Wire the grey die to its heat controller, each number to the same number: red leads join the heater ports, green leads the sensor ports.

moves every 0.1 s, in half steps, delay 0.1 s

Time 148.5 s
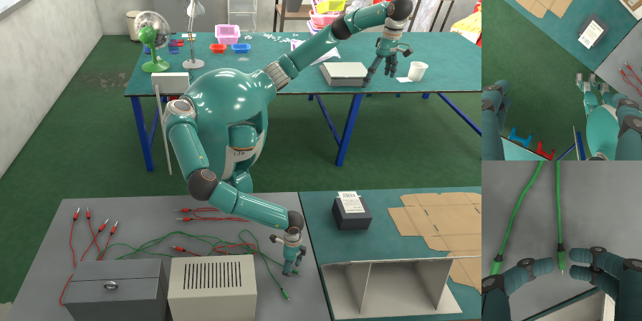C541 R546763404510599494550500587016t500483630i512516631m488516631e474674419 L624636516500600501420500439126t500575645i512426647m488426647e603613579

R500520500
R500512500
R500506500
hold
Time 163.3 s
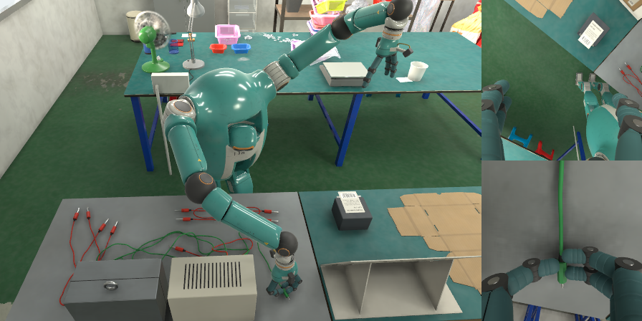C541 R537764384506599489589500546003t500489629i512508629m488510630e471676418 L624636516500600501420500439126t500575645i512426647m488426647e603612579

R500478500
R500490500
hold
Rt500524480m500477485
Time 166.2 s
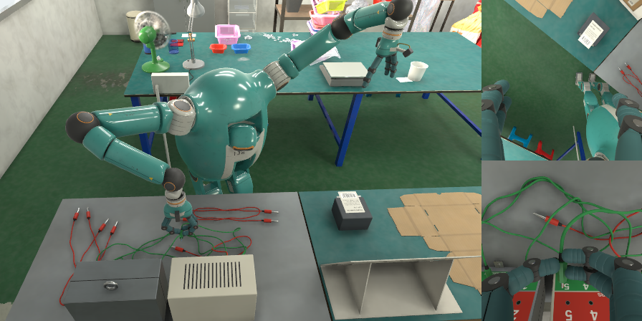C541 R448733420502600491599500513002t500490629i512508629m488510631e386643446 L624636516500600501420500439126t500575645i512426647m488426647e603612579

R404530455500506502500
R416560460500504500500
R424580464500504500500
R442580467
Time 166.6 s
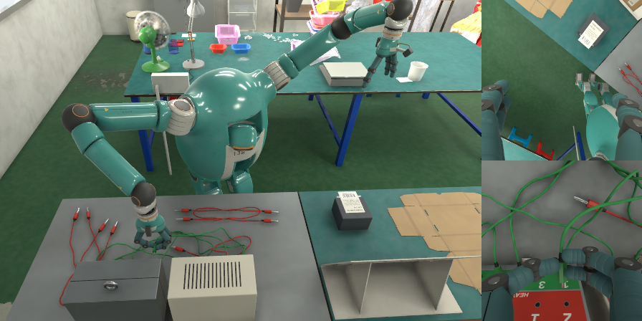C541 R428742411501600492600500509002t500490629i512508629m488510631e380642455 L624636516500600501420500439126t500575645i512426647m488426647e603612579

R460570468500502502500
R479550475
R495532484
R500514492
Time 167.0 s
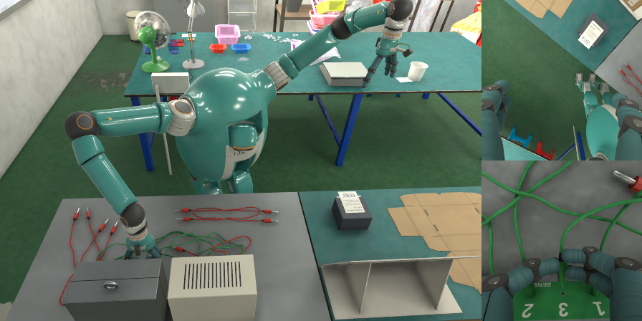C541 R420756405500600493600500508002t500490629i512508629m488510631e384644448 L624636516500600501420500439126t500575645i512426647m488426647e603612579

hold
hold
R500500494
R501500488
R501500482500498500500
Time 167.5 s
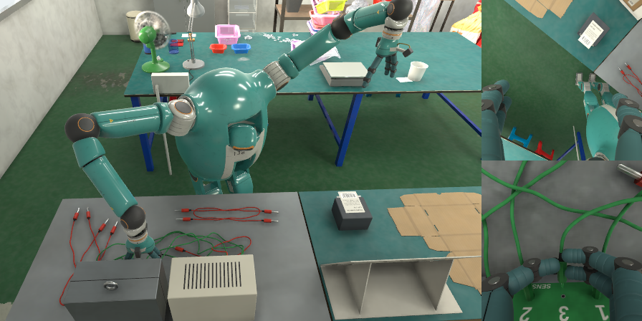C541 R420757404500600492600500508002t500490629i512508629m488510631e385645446 L624636517500600501420500439126t500575645i512426647m488426647e603612579

R503498476
R503498476
R501500480
R501500480
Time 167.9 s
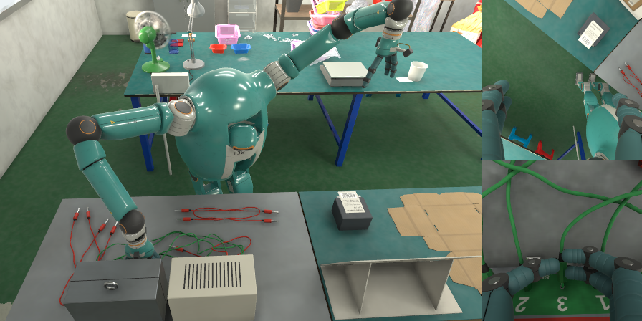C541 R420756399500600492600500509002t500490629i512508629m488510631e387645444 L624636516500600501420500439126t500575645i512426647m488426647e603612579

R501498478
R501498474
R504498468
R504496468
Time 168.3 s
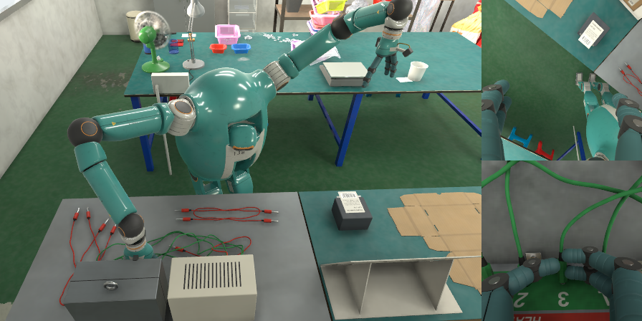C541 R420757397500600493600501509002t500490629i512508630m488510631e388646442 L624636517500600501420500439126t500575645i512426647m488426647e603612579

R501496474
hold
hold
R503496482
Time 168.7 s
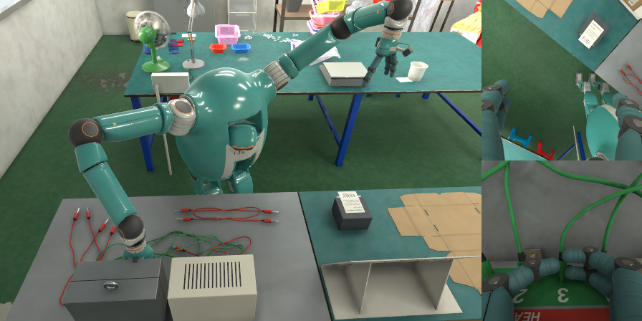C541 R420757396500600494600501509002t500490629i512508630m488510631e388646442 L624636517500600500420500439126t500575645i512426647m488426647e603612579

R502496492
R502498498t500524479i500480486m500476484
R502498502
R502498504
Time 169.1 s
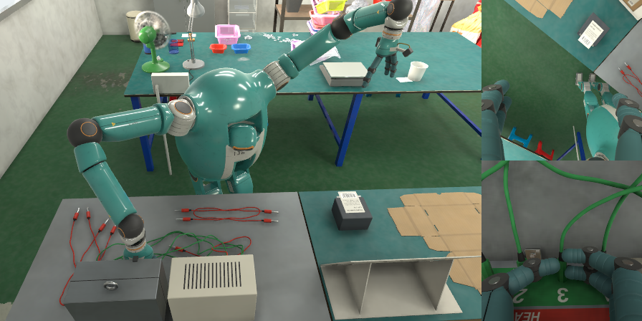C541 R420756396500600492600501509002t500490629i512508630m488510631e388646442 L624636516500600501421500439126t500575645i512426647m488426647e603612579

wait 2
R500498502t500522481i500482488m500479485
Rt500512491i500492494m500489492
R500496500t500497499i500504500m500502498
R500492500t500492501i500509501m500507499
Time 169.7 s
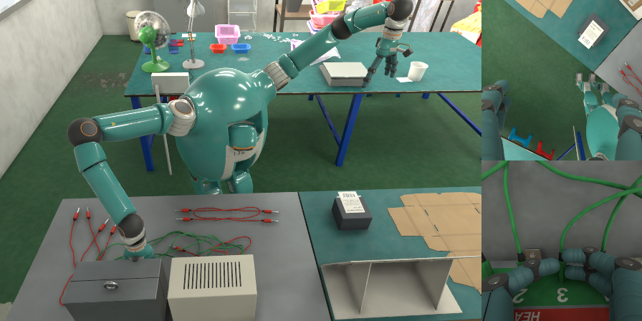C541 R420756396500600492600500509002t500489630i512508630m488510631e387646443 L624636516500600501420500439126t500575645i512426647m488426647e603612579

R500478500t500491501i500510501m500508499
R500464506t500493500
R499452522t500498499i500503500m500503500
R498448536500504500500
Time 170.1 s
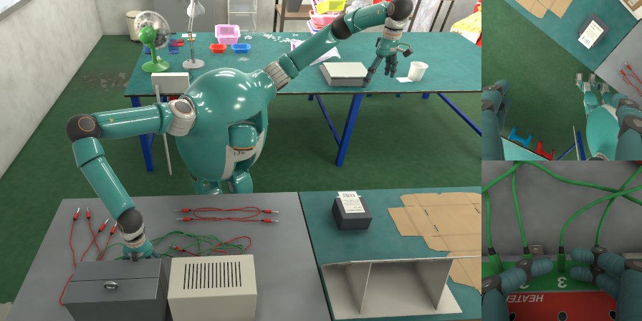C541 R420752397500600492600500509019t500481630i512517631m488517630e386644445 L624636516500600501420500439126t500575645i512426647m488426647e603612579

R502464536500516500500t500501500i500499500
R513484531502534500500e487500519
R524498533502560498500
R534504536500582498500
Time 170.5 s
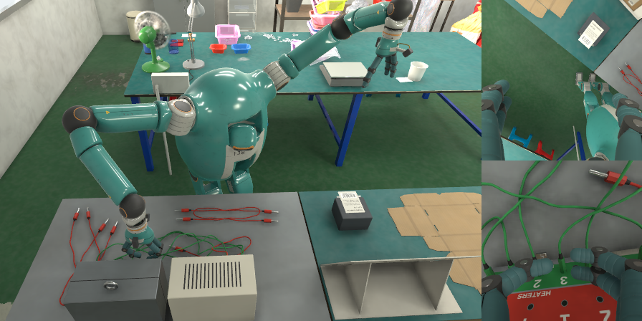C541 R422744405499600492599500490019t500481629i512517630m488518630e381642453 L624636516500600501420500439126t500575645i512426647m488426647e603612579

R536508540500592500500
R538508540500596500500
R538508540500598500500
R538508542500600500500
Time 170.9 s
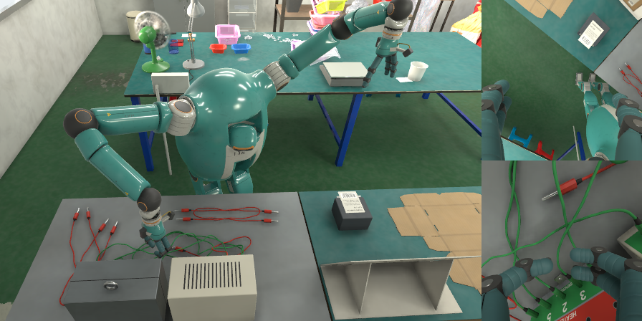C541 R430745413494600494570500429019t500481629i512517630m488518630e383643450 L624636516500600501420500439126t500575645i512426647m488426647e603613579

R540508542500600500500
R540508540500600500500
R536508538502594498500
R532506536502584498500
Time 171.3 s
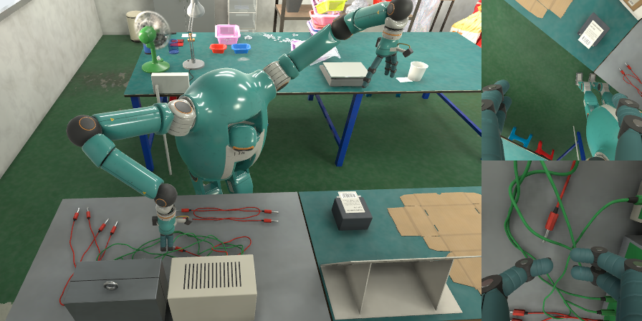C541 R438747422491600499504500400019t500481629i512517630m488518630e387644444 L624636516500600501420500439126t500575645i512426647m488426647e603613579

R521504523500558500500
R511502513500532500500
R506502504500514500500
R502500502
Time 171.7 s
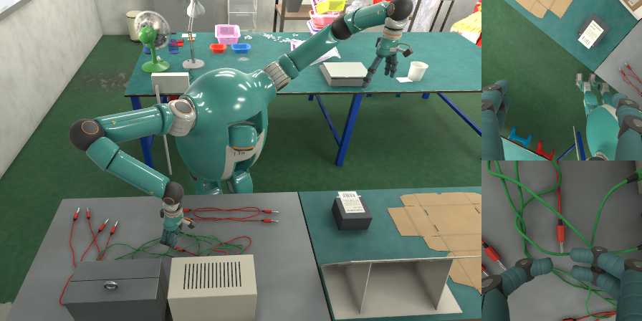C541 R443748427491600503467500406019t500481629i512517630m488518630e390646441 L624636516500600501420500439126t500575645i512426647m488426647e603613579

hold
hold
R488504503t500499500i500502500m500501500
R472510509
R453516514
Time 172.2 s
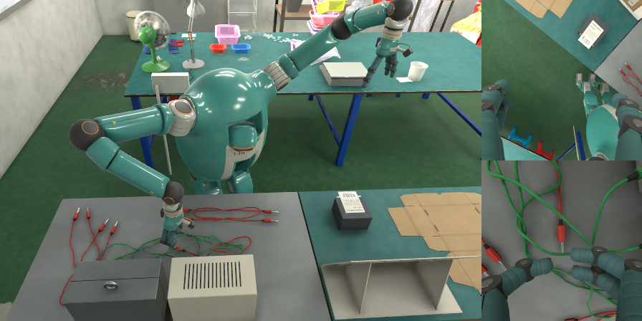C541 R442748427491600503467500406019t500481629i512517630m488518630e389646441 L624636516500600501420500439126t500575645i512426647m488426647e603613579

R443522517
R459532514
R482542507
R496550500
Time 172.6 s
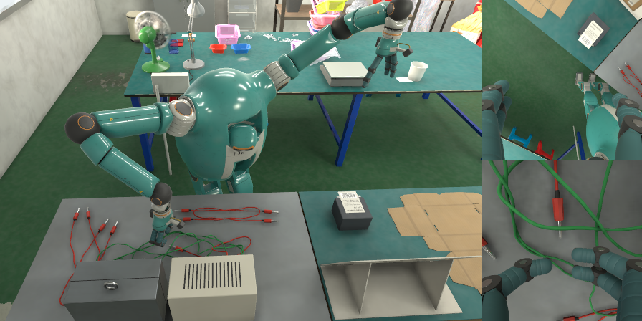C541 R432752430491600503467500406021t500481629i512519631m488519630e385644446 L624636516500600501420500439126t500575645i512426647m488426647e603612579

R500550498
R506536498
R512518497
R524506493e519506479
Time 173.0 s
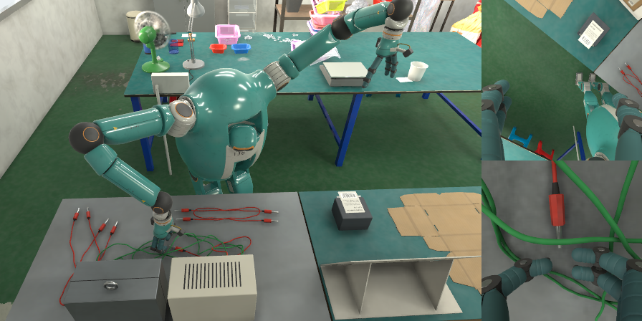C541 R432763430491600503467500406021t500481629i512519631m488519630e389648440 L624636516500600501420500439126t500575645i512426647m488426647e603613579

R535502488e527506473
R543502484
R543506484
R543502484
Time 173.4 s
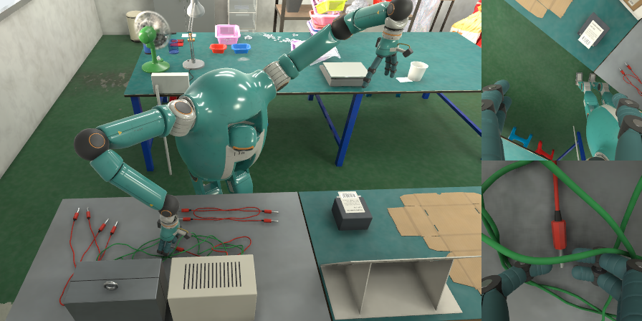C541 R439764428491600503467500406021t500481629i512519631m488519630e395650434 L624637516500600501420501439126t500575645i512426647m488426647e603613579

R539502488
R528506491i500499500
R516510495
R506510496
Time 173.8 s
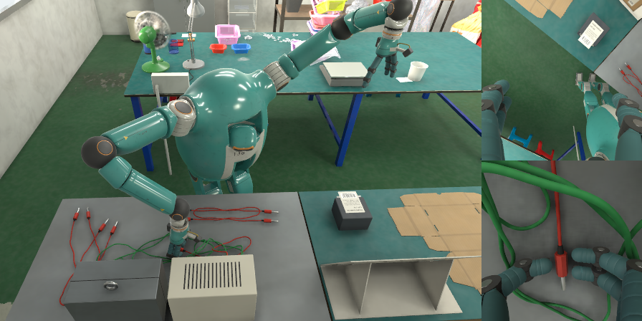C541 R446765425491600503467500406021t500481629i512519631m488519630e401653429 L624636516500600501420500439126t500575645i512426647m488426647e603613579

R502508498
hold
hold
Ri500501501
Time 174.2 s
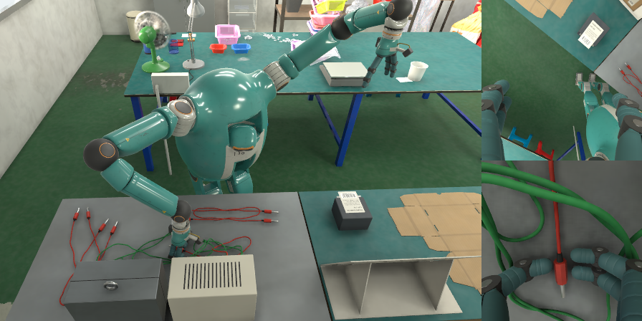C541 R447766425491600503466500406021t500481629i512518630m488519630e402654428 L624636516500600501420500439126t500575645i512426647m488426647e603613579

hold
Rt500504500i500497501m500496500
Rt500505500i500496501
Rm500496500
Rt500503500i500496501m500495500
Rt500503500i500496500
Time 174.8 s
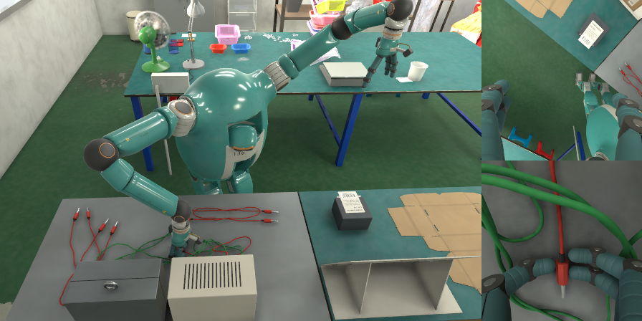C541 R447766425492600502466500406014t500484629i512516630m488516630e402654428 L624636516500600501420500439126t500575645i512426647m488426647e603613579

Rt500498500i500496501m500501500
Ri500496501m500501500
Rt500499500i500501501m500499500
Rt500510495i500494497m500491496
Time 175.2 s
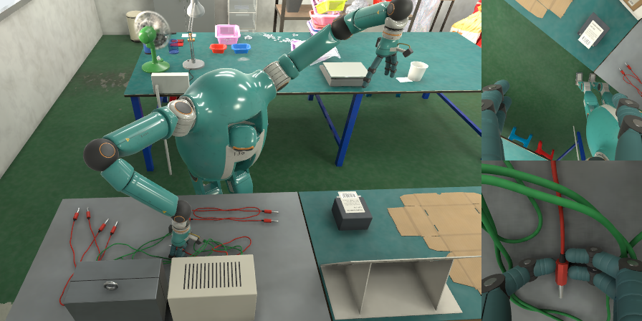C541 R447766425492600503467500406012t500484629i512511630m488515631e402654428 L624636516500600501420500439126t500575645i512426647m488426647e603613579

Rt500520488i500487492m500483491
Rt500525481i500481487m500479486
R496502504t500523482i500481488m500479487
R490500506
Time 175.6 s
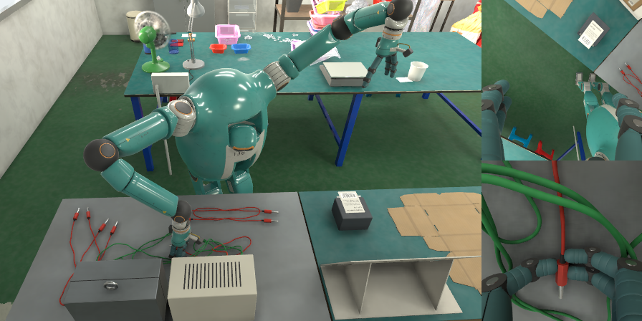C541 R447767425492600503467500406006t500488628i512510629m488512630e402654428 L624636516500600501420500439126t500575645i512426647m488426647e603613579

R476500509
R465498510t500522483i500481488m500478487
R457496514i500480488
R457490516
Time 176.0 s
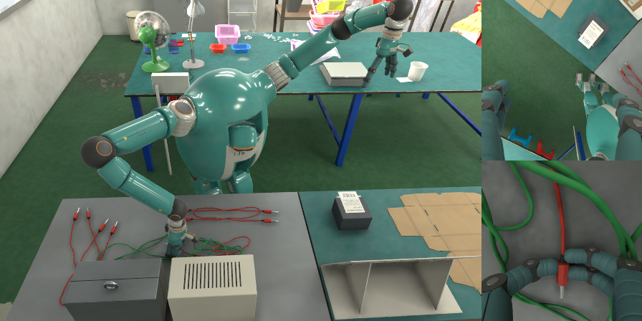C541 R444766426491600503467500406005t500489628i512510629m488513630e398653431 L624636516500600501420500439126t500575645i512426647m488426647e603613579

R467474512
R482458507
R492458502t500523482i500480487m500477486
R498470502
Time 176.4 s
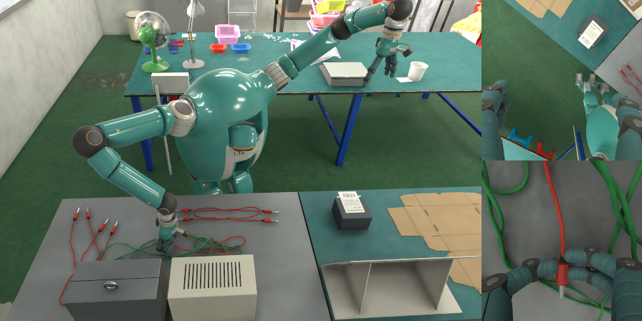C541 R436761429492600503467500406005t500489628i512510630m488512630e391648438 L624636516500600501420500439126t500575645i512426647m488426647e603613579

R500484500
hold
hold
hold
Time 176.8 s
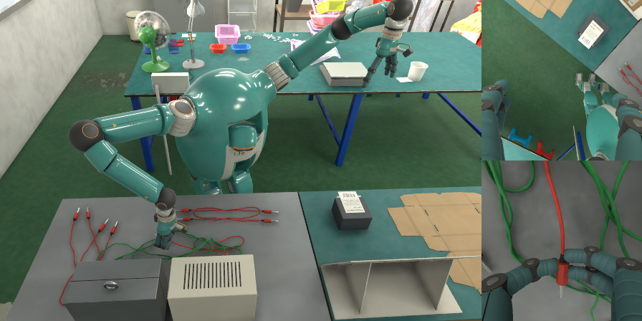C541 R436757429491600503467500406005t500489628i512510630m488512631e389647441 L624636516500600501420500439126t500575645i512426647m488426647e603613579

R500482500
R500460500
R498448498500494500500
R498446496500484500500
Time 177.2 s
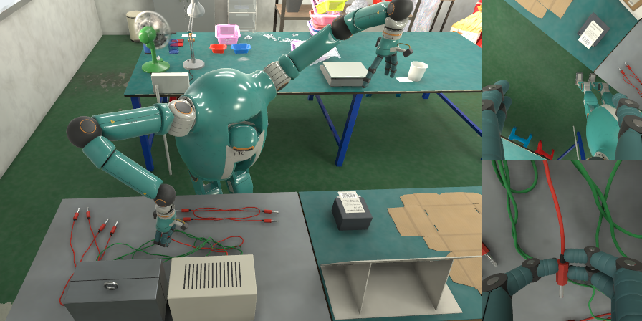C541 R436751429491600503467500406005t500489628i512510630m488512631e387645444 L624636516500600501420500439126t500575645i512426647m488426647e603613579

R496460490500462500500
R495474482500440500500
R493480476500422502500
R493480474500410502500
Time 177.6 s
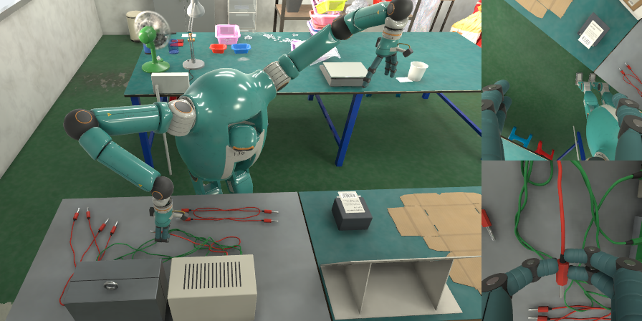C541 R435743426491600499501500400005t500489628i512510630m488512631e383643449 L624636516500600501420500439126t500575645i512426647m488426647e603613579

R493480474500406500500e487500517
R491480474500404500500
R491478472500404500500
R491480474500404502500
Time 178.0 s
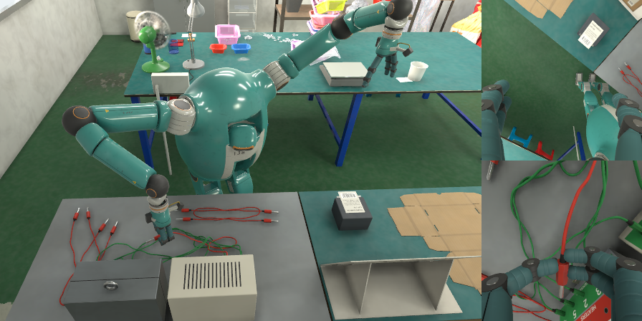C541 R433738420493600494566500425005t500489628i512510630m488512631e381642453 L624636517500600501420500439126t500575645i512426647m488426647e603612579

R493478472498404500500
R493480474498406500500
R491488474498416502500e493502512
R493500474498432502500e498506502
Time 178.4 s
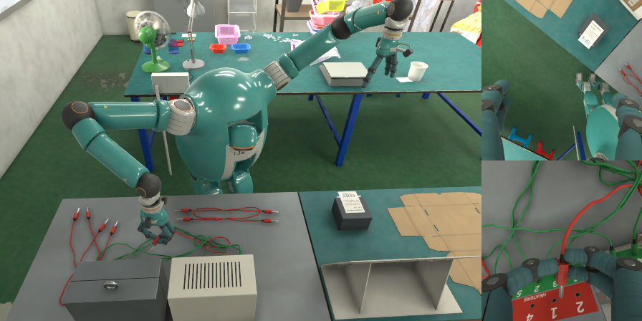C541 R432735415498600491597500477005t500489628i512510630m488512631e379641457 L624636516500600501420500439126t500575645i512426647m488426647e603612579

R497524476500456500500
R501542480500478500500
R501538486
R500524492500498500500
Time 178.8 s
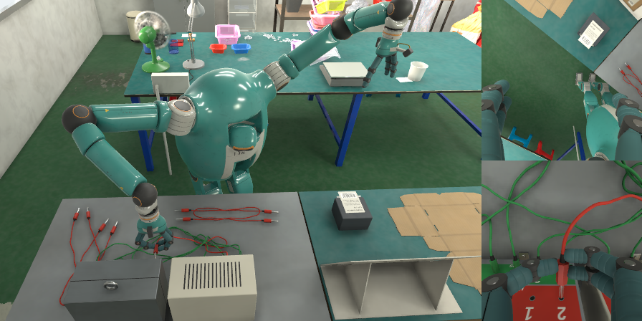C541 R431740409501600491599500513005t500489628i512510630m488512631e380642454 L624636516500600501420500439126t500575645i512426647m488426647e603613579

R500510498
hold
hold
R500500494
R501500486
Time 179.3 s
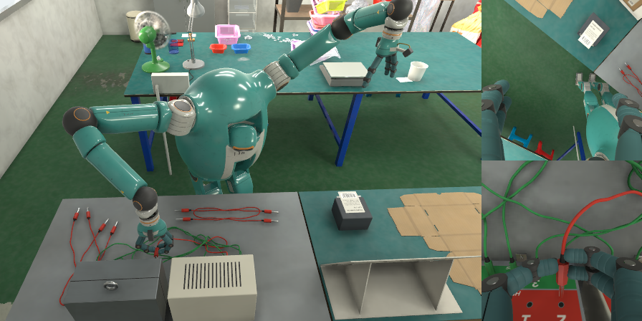C541 R431742409501600491599500514005t500489628i512510630m488512631e382642452 L624636516500600501420500439126t500575645i512426647m488426647e603612579

R501500478502498500500
R501500476
R501500478
R501500480
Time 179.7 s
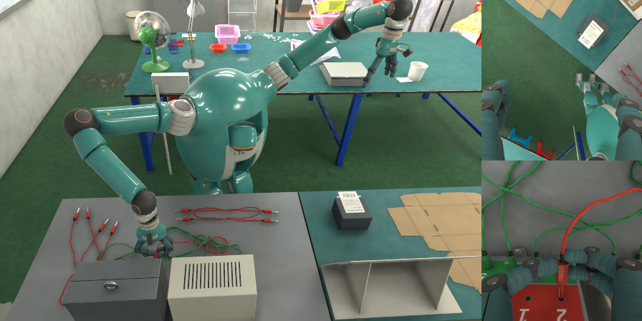C541 R431742405501600492599500514005t500489628i512510630m488512631e383643450 L624636516500600501420500439126t500575645i512426647m488426647e603612579

R501500480
R501500480
R501498476
R501498470
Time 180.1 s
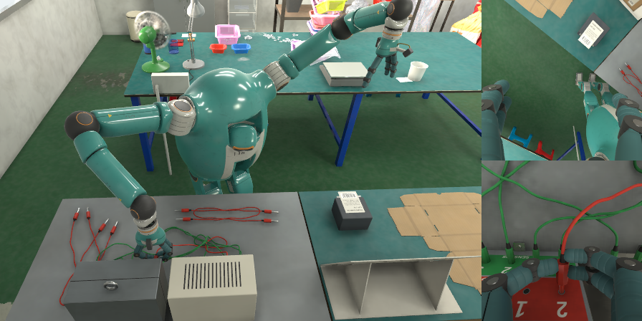C541 R431742401501600492599500514005t500489628i512510630m488512631e385643447 L624636517500600501420500439126t500575645i512426647m488426647e603612579

R501500470
R502498464
R502498460
R501498470
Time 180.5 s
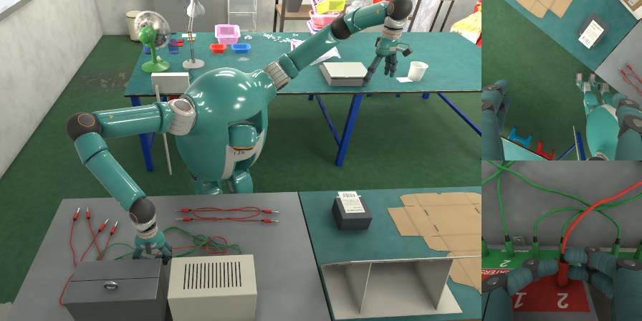C541 R431742397501600492599500514005t500489628i512510630m488512631e386644445 L624636517500600500420500439126t500575645i512426647m488426647e603612579

R501496474
R501496476
R501496482
R500498492
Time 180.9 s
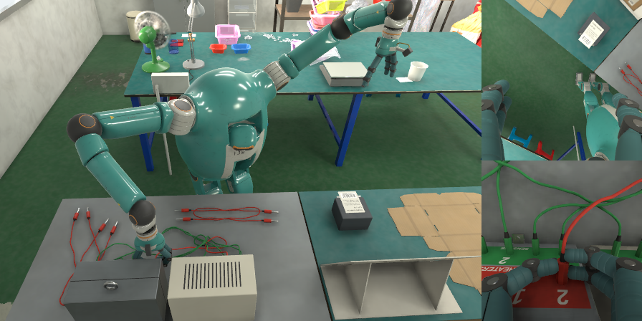C541 R431742396501600493599500514005t500489628i512510630m488512631e387644444 L624636517500600500420500439126t500575645i512426647m488426647e603612579

R500498498
R500500504
hold
hold
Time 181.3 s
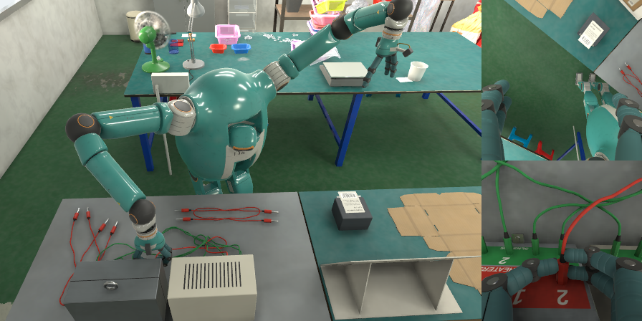C541 R431742397501600491599500514005t500489628i512510630m488512631e386644445 L624636516500600501421500439126t500575645i512426647m488426647e603612579

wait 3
R500498502t500517487i500485491m500483489
Rt500504496i500497497m500495496
Rt500494501i500506501m500504500
Rt500493501i500508500m500505499
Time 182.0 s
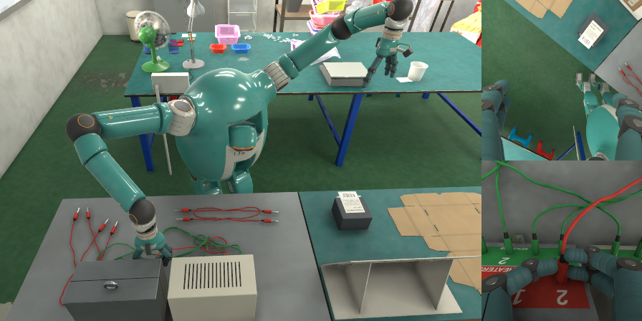C541 R432742397501600492599500514006t500488628i512510630m488512631e386644445 L624636516500600501420500439126t500575645i512426647m488426647e603613579

Rt500493502i500508501m500505500
Rt500496501i500504501
Rt500499500m500501500
Ri500499500
R500498498t500501500
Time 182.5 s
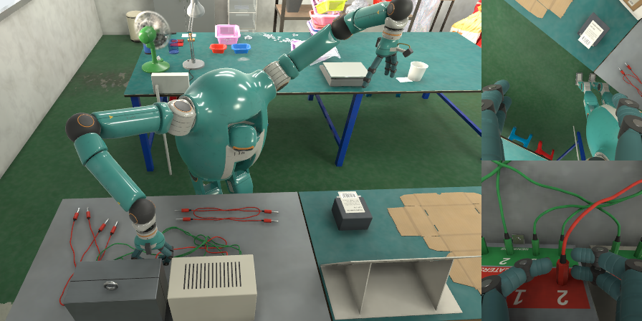C541 R431742397501600492599500514020t500481630i512518631m488518631e386644446 L624636516500600501420500439126t500575645i512426647m488426647e603612579

R500494498
R500484498
R500470502
R499456516
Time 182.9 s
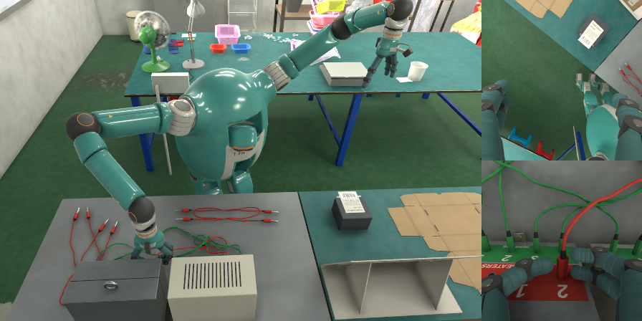C541 R431739397501600491599500514019t500481630i512517631m488518631e386643446 L624636516500600501420500439126t500575645i512426647m488426647e603612579

R501450530
R510460537500496500500
R524476539502490500500
R552494543502478500500
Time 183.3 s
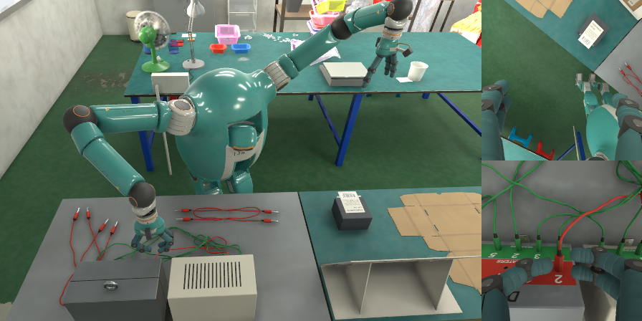C541 R432731402501600491599500515019t500481630i512517631m488518631e382642453 L624636517500600501420500439126t500575645i512426647m488426647e603612579

R580508548500468500500
R597514555500462500500
R603514559500460500500
R607514563500458500500
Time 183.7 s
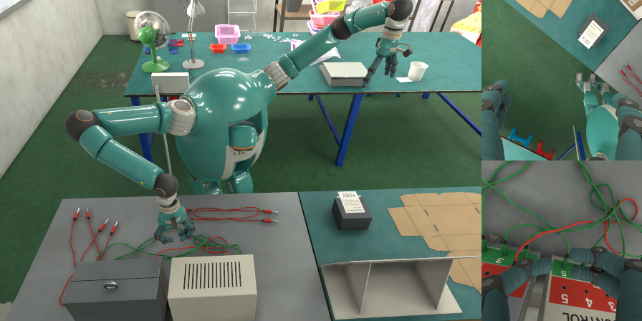C541 R451732414503600492592500540019t500481630i512517631m488518631e385642447 L624636516500600501420501439126t500575645i512426647m488426647e603612579

R605514561500458500500e574510429
R605514561500460500500e586508424
R607512559500460500500
R605514563500458500500
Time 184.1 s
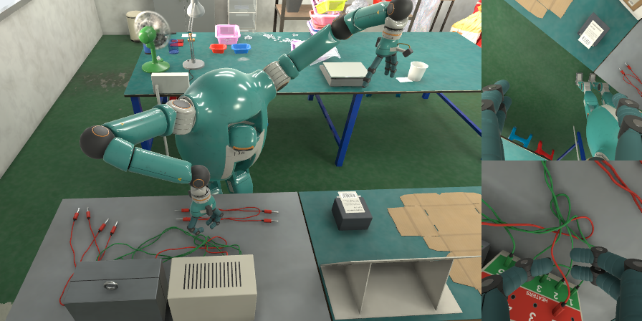C541 R474735427505600493575500566019t500481630i512517631m488518631e401645431 L624636516500600501420501439126t500575645i512426647m488426647e603612579

R607514561500458500500
R607514561500458498500
R605512561500458498500e632516466
R605512561500460500500
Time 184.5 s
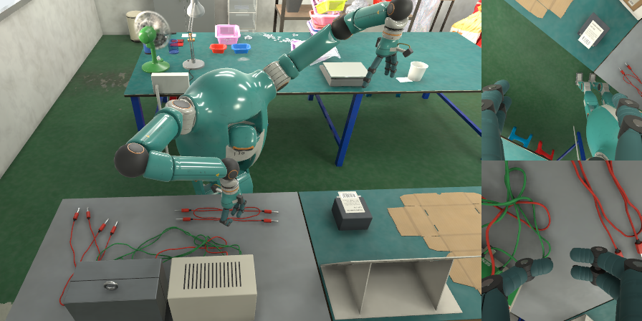C541 R498738441507600495550500587019t500481630i512517631m488518631e427649418 L624636516500600501420501439126t500575645i512426647m488426647e603612579

R605514561500460500500
R605514561500458498500
R599514557500460498500
R578522546500470500500e595518517
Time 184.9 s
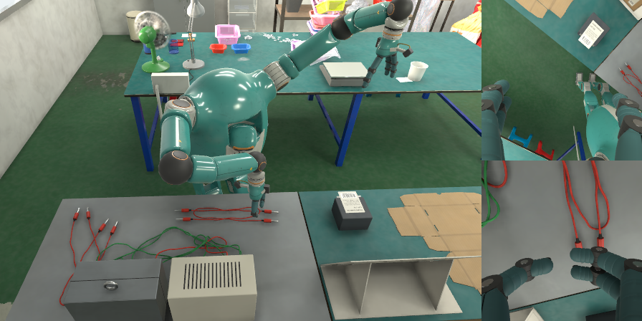C541 R521741454509600498521500598019t500481630i512517631m488518631e456654415 L624636516500600501420501439126t500575645i512426647m488426647e603612579

R554528533500478500500
R529530517500488498500
R510526506
R500514500
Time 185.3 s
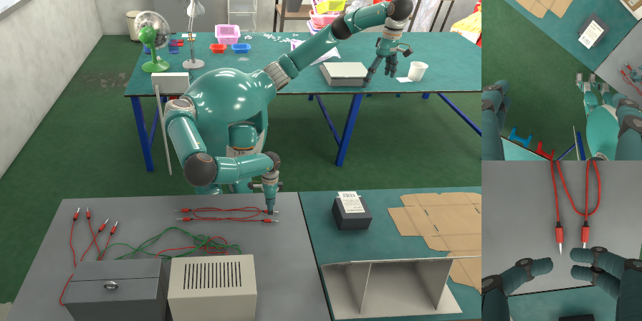C541 R531747460509600499507501600019t500481630i512517631m488518631e472658418 L624636516500600501420500439126t500575645i512426647m488426647e603612579

hold
hold
R500500500
R500502500
R498508500
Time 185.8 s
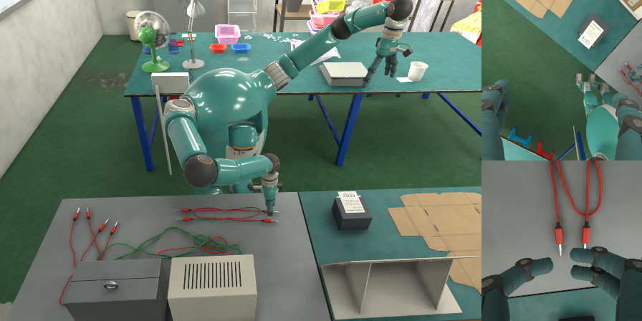C541 R531748460509600499508500600019t500481630i512517631m488518631e472660418 L624636516500600501420500439126t500575645i512426647m488426647e603612579

R494518498
R488538495500498500500
R484556493
R484562495
